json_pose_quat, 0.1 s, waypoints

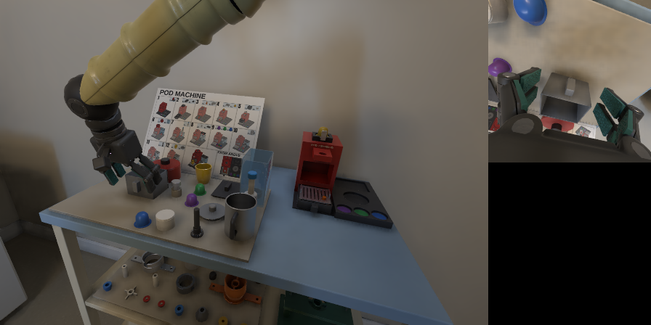R 719 135 61, 35 -1 -94, 3 100 0, 100. Camera 279 -238 341, 91 18 -38, 22 -97 7
{"arm": {"position": [0.719, 0.135, 0.061], "rotation": [0.177, 0.015, 0.984, -0.002], "gripper": 0.100}}

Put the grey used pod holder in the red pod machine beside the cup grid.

{"arm": {"position": [0.720, 0.135, 0.061], "gripper": 0.073}}
